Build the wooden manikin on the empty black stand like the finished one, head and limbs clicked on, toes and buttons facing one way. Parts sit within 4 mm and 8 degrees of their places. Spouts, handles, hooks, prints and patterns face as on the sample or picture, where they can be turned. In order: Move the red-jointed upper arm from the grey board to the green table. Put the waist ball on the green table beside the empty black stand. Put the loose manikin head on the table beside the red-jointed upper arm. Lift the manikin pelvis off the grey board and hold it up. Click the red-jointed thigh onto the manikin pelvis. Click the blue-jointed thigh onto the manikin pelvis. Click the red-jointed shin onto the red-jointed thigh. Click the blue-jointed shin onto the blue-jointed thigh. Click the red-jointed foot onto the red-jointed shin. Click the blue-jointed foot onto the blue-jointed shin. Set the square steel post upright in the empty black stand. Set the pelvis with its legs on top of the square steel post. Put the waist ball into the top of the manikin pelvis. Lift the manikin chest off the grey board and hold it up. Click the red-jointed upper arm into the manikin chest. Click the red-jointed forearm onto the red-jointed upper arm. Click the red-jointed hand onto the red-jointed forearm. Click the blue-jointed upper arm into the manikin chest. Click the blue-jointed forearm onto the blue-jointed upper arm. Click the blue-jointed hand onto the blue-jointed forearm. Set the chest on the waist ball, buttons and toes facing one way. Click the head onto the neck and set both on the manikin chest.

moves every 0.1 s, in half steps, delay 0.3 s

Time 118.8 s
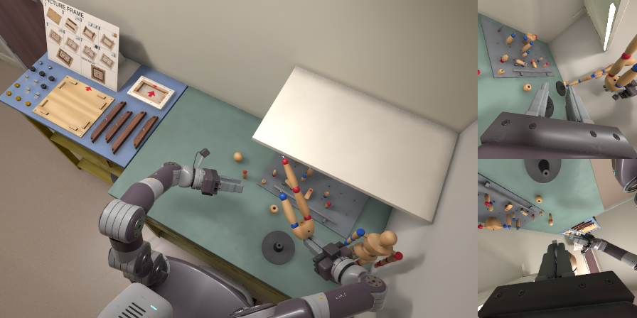C564 R545744307452557567415488449007e508699250 L499763357594534498523434429035e425700308

L569544544521480529500
L576534544525478527500
L579528542527478524500
L585520539528476521500
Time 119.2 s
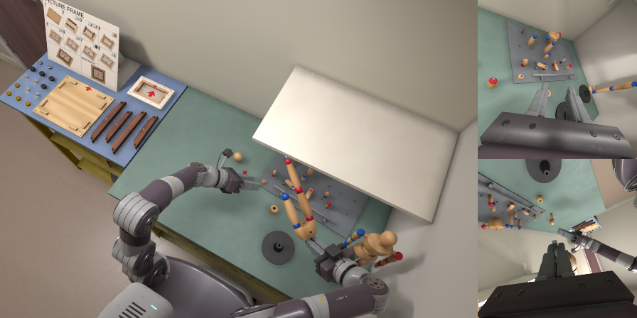C564 R546743307453557567414488450007e508699250 L513776365582555513545450426035e432702312

L588514533529476518500
L597506528529474518500
L598504522528474516500
L601506516523474517500
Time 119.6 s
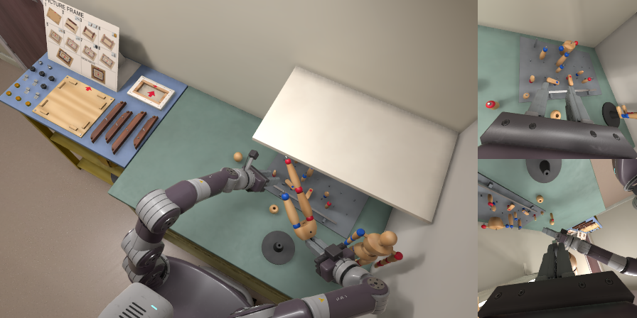C564 R546743307453557567414488450007e508699250 L530782374568564535563472428035e444706316

L598510513521476516500
L583518517514482513500
L565522525508488507500
L540520525504494502500
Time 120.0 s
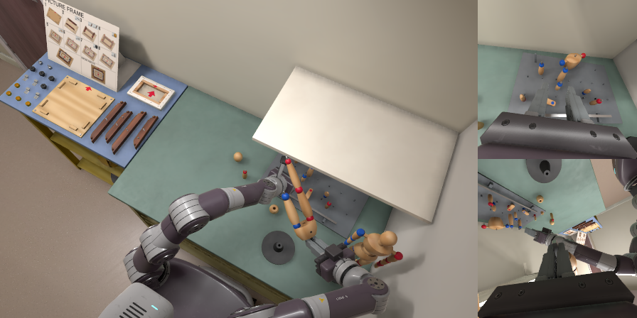C564 R546744307453557567414488450007e508699250 L550785378552564557578493437035e463714317

L521514520
L507504512
hold
L498498501
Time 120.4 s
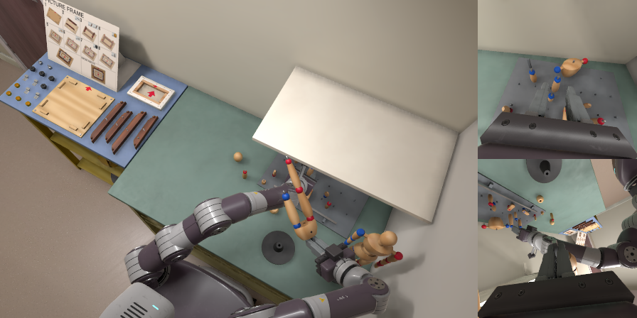C564 R546744307453557567414488450007e508699250 L562790382543564563582501443035e477727319

hold
hold
hold
hold
